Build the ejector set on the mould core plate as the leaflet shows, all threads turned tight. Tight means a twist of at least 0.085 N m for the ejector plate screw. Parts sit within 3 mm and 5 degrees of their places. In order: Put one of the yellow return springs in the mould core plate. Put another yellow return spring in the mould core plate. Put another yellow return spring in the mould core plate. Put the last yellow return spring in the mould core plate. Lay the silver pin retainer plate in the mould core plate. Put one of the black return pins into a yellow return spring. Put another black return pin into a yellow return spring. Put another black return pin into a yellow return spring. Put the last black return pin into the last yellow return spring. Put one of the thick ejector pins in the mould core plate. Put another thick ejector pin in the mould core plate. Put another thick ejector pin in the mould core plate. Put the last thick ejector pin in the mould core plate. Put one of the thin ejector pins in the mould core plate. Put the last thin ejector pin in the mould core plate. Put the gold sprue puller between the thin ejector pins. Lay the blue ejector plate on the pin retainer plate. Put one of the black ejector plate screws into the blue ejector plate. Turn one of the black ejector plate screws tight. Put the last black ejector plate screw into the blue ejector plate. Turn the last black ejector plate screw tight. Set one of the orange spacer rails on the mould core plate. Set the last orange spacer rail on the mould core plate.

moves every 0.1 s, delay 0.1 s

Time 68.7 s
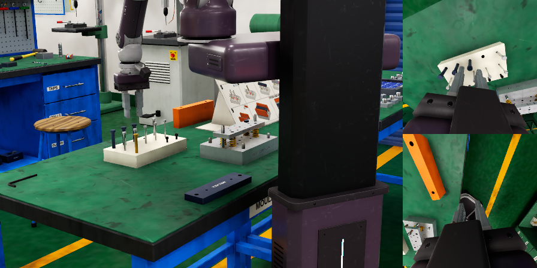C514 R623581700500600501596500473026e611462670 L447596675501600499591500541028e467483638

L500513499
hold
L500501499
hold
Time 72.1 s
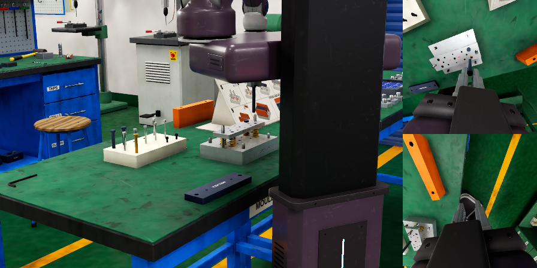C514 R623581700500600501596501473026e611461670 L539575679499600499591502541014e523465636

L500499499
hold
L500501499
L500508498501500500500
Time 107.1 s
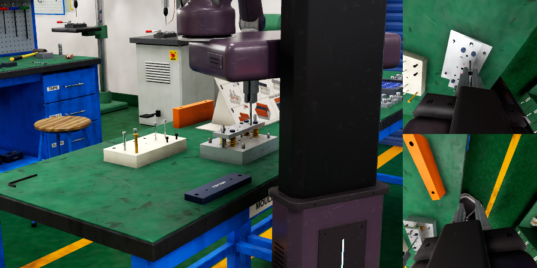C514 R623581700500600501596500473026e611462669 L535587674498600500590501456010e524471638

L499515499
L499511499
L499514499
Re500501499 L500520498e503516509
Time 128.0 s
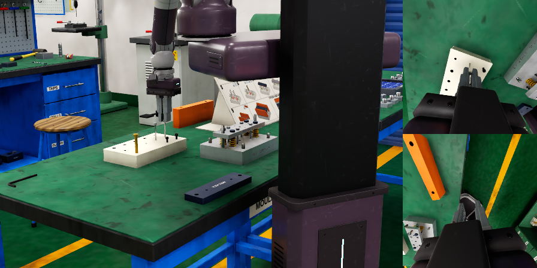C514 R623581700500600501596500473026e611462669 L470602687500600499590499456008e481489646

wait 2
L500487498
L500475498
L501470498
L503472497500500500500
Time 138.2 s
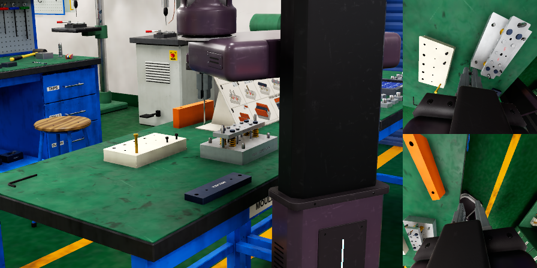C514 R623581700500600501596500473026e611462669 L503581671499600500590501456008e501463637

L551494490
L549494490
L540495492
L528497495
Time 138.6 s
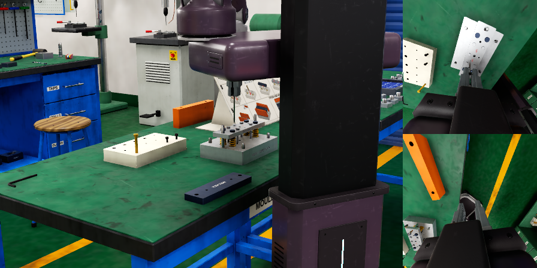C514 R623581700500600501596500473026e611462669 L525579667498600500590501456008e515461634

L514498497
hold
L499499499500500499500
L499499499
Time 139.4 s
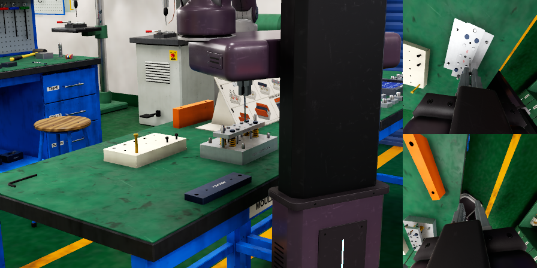C514 R623581700500600501596501473026e611462669 L530579666500600499590500456008e520461633

L499510499
L499505499
L500503498
L500503498
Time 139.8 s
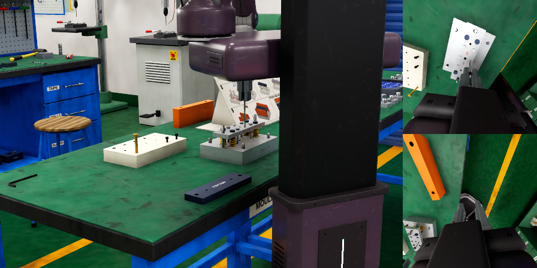C514 R623581700500600501596500473026e611462669 L530583666500600500590500456008e520464634

hold
L499500499
hold
hold
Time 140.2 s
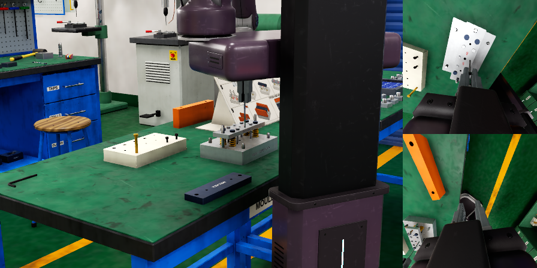C514 R623581700500600501596501473026e611462669 L530584666500600500590500456008e520465635

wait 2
L500508499
L500516499
L500519499
L500518499
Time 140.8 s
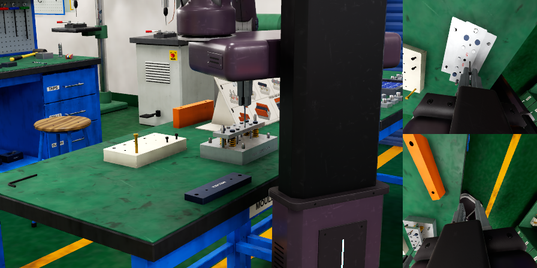C514 R623581700500600501596501473026e611462669 L530587666500600500590500456008e521468636

L499513498
L499506498
L499503499
L500502499
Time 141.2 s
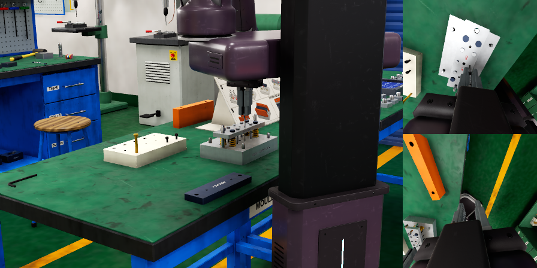C514 R623581700500600501596500473026e611462669 L530593666500600500590500456008e521472638

L500501499
hold
hold
hold
L499510498
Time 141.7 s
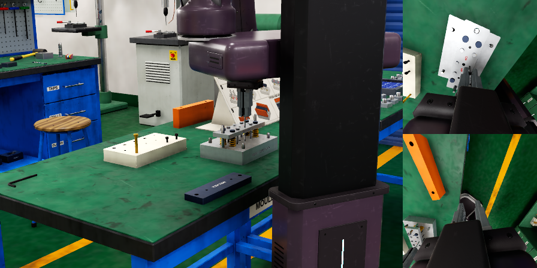C514 R623581700500600501596500473026e611462669 L530594666500600500590500456008e522473638

L499519498
L499519499
L499514499
L499507498
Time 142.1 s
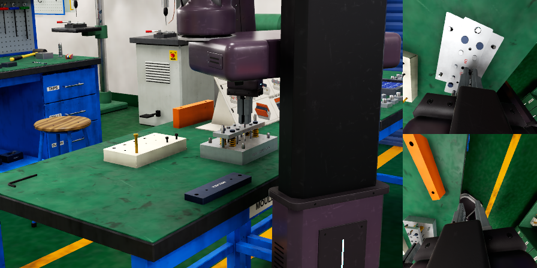C514 R623581700500600501596500473026e611462669 L530601666500600500590500456008e522479640

hold
hold
hold
hold
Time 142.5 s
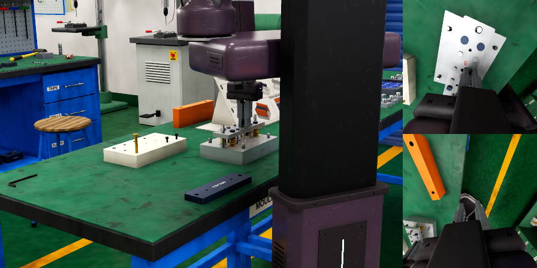C514 R623581700500600501596500473026e611462669 L530603666500600500590500456008e522480641

L500500499500500500510
L500500499500500500506
hold
hold
L499497498
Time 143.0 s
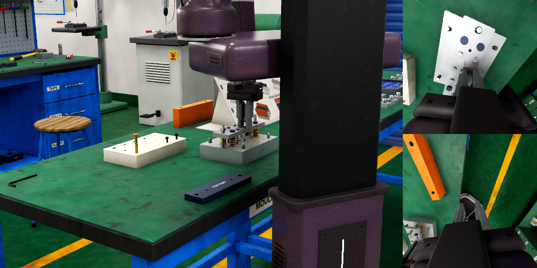C514 R623581700500600501596500473026e611462669 L530603666500600500590500456014e522481641

L499487498
L497478498500499500512
L489481496500496500500
L479489493500492500500
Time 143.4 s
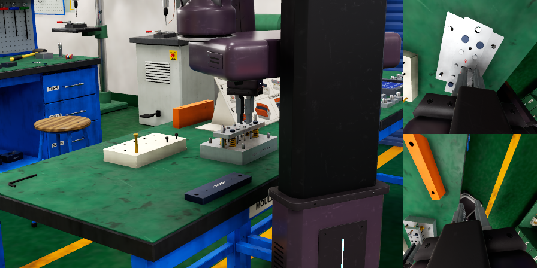C514 R623581700500600501596501473026e611462669 L530598666500600500590500456026e521476639

L465495489500487500500
L453498486500482500500
L448500484500480500500
L448499484500480500500
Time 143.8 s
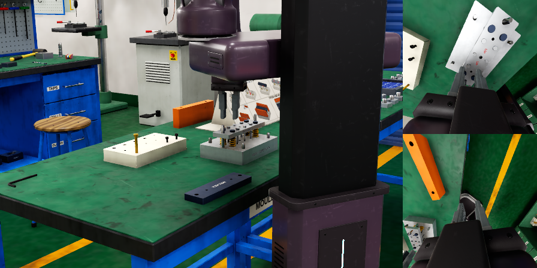C514 R623581700500600501596501473026e611462669 L516595662500600500596500474026e512472639

L448499483499480500500
L447500483499479501500
L447500483500479501500
L447499484500480501500
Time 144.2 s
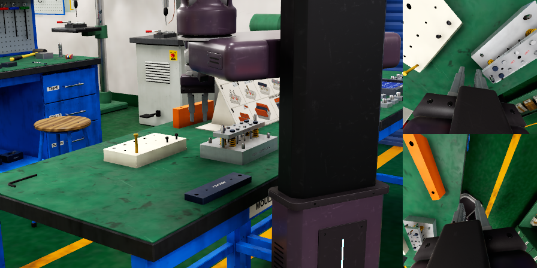C514 R623581700500600501596501473026e611462669 L493595655501600500600499504026e495470637

L446499483499480500500
L446500483499480500500
L447500484500480501500
L450499485500481501500
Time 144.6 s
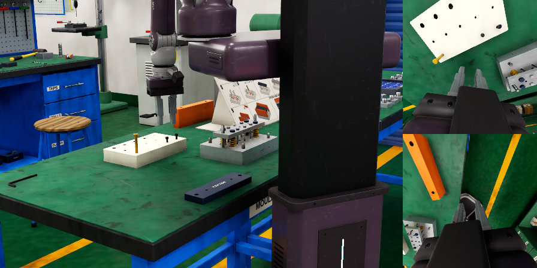C514 R623581700500600501596501473026e611462669 L471595649501600499594499533026e477470632

L459499487500484501500
L471500490500489501500
L484500494500494501500
hold
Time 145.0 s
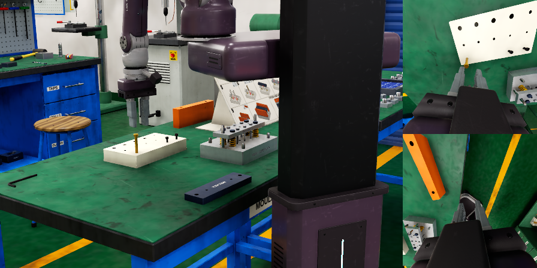C514 R623581700500600501596500473026e611462669 L454595644501600500584499554026e465471627

hold
hold
L500507499
L500514499499500501500
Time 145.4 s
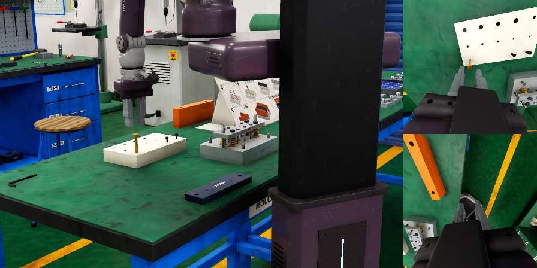C514 R623581700500600501596500473026e611462669 L452595644501600500583499556026e464471626

L500515499
L499512500
L500507499
hold
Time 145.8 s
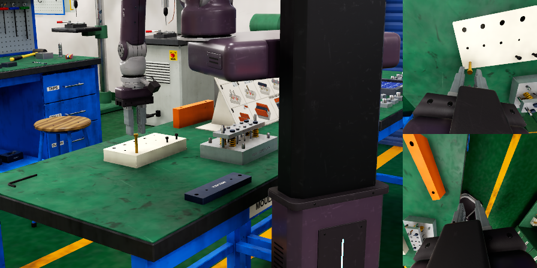C514 R623581700500600501596500473026e611462669 L452601644500600499583501556026e463476629

hold
L500499499501500500474
hold
hold
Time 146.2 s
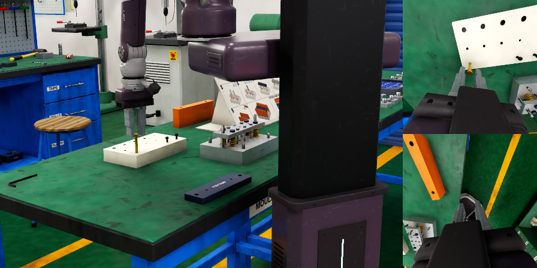C514 R623581700500600501596500473026e611462669 L453602644500600499583501556012e463477629

hold
hold
hold
L500487499
L500473499
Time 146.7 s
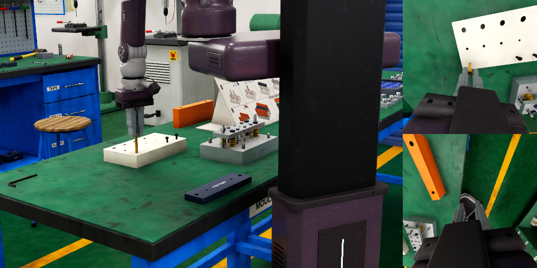C514 R623581700500600501596500473026e611462669 L453601644500600499583500556011e463477629

L500464498
L502464499
L511473502499499499500
L522484506499497499500
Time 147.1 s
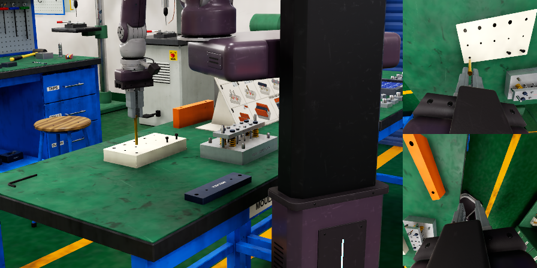C514 R623581700500600501596500473026e611462669 L453587644499600500583500556011e466465624

L535491512500495500500
L545493515500494500500
L550493515500494499500
L550493515500494499500
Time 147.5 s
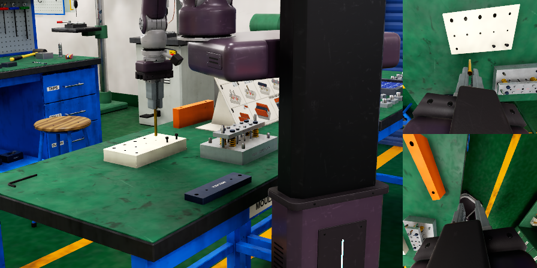C514 R623581700500600501596500473026e611462669 L469583650499600499578502562011e477460627

L550493515501493499500
L550493516501493498500
L550493516500494498500
L550493516500494499500
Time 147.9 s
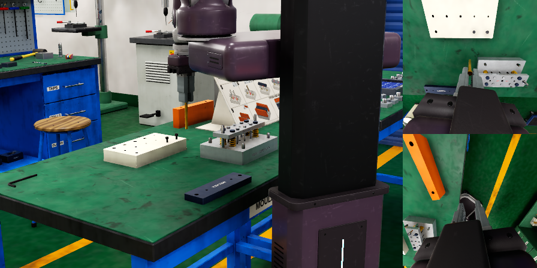C514 R623581700500600501596500473026e611462669 L490580657499600499572501570011e492458631

L550493516501493499500
L550493515500493498500
L549493515500494498500
L546493514500494499500
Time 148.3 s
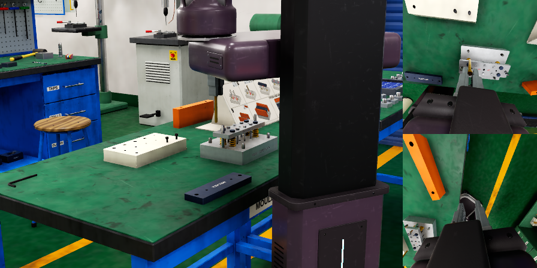C514 R623581700500600501596500473026e611462669 L512578664499600499564501576011e507458632

L537494511501495499500
L527496507500496499500
L514497504
hold
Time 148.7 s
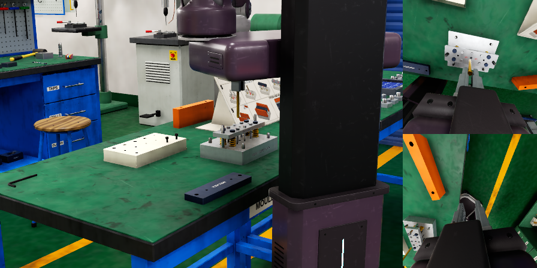C514 R623581700500600501596500473026e611462669 L526576669499600499559501581011e516459633

hold
hold
hold
hold
L501507498501500500500
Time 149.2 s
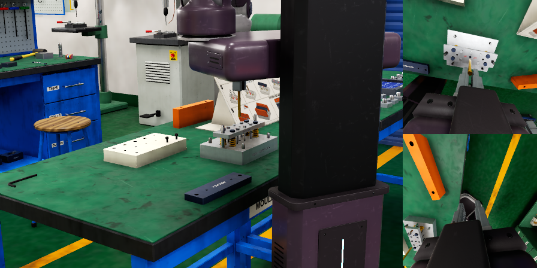C514 R623581700500600501596500473026e611462669 L526576669500600499559501581011e517459633

L501514498
L500515498501500501500
L499512499
L499509499
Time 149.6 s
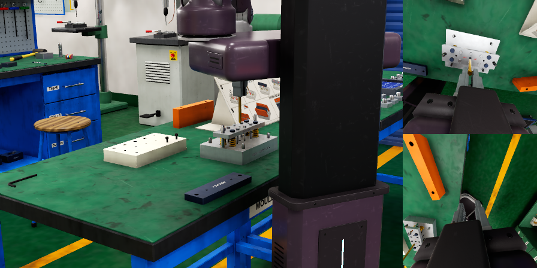C514 R623581700500600501596500473026e611462669 L527580669499600499559501581011e518463635

L499508498
L500510499
L500514499
L499518499
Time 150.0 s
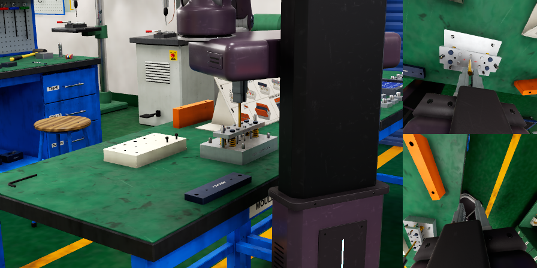C514 R623581700500600501596500473026e611462669 L527585669499600500559501581011e518466636

L499519499
L500515499
L500511498
L499514498
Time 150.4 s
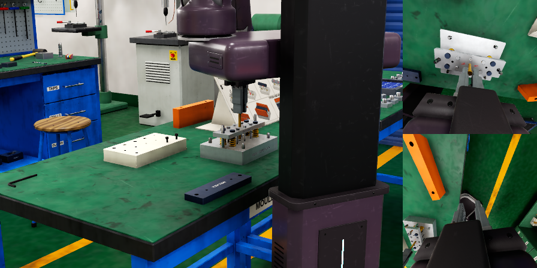C514 R623581700500600501596500473026e611462669 L527593669499600500559501581011e519473639

L499520499
L499519499
L499514499
L499507498
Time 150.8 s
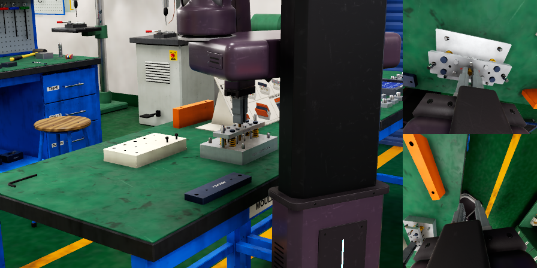C514 R623581700500600501596500473026e611462669 L526601669499600500559501581011e520479641

hold
hold
hold
L500499499500500500510
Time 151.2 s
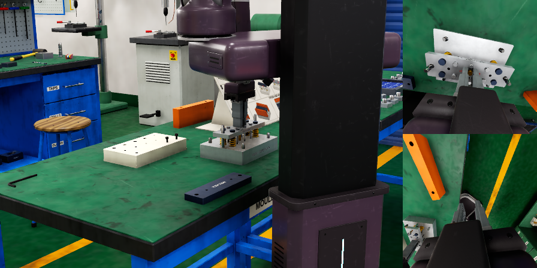C514 R623581700500600501596500473026e611462669 L526603669499600500559501581011e520481642

L500499499500500500507
hold
hold
L499497499
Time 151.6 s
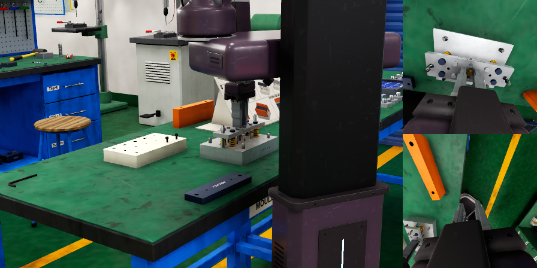C514 R623581700500600501596500473026e611462669 L526603669499600500559501581018e520481642

L499488499
L498479499500501500540
L495480498500507500540
L491485498500514500540
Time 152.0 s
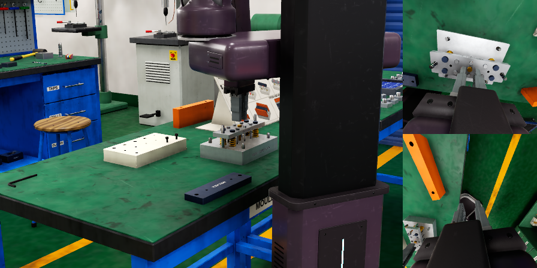C514 R623581700500600501596501473026e611462669 L526597669499600500561501580036e519477641

L485489498499522500529
L481491499499529500500
L479492498499531500500
L479493498500530500500
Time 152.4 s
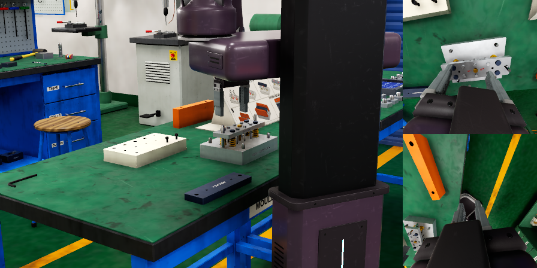C514 R623581700500600501596501473026e611462669 L519593668499600500585501553080e515472640

L483494498500525500500
L489496498500518500500
L494497499500509500500
hold
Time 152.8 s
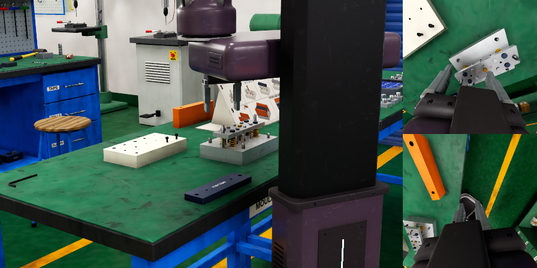C514 R623581700500600501596501473026e611462669 L513590668500600500597500523080e510470639

hold
hold
B497500502
B489498508
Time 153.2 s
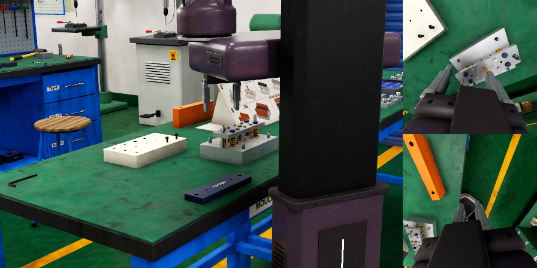C514 R623581700500600501596500473026e611462669 L513590668500600499598500522080e509469639

B478495516
B466493525
B456491532
B448489538
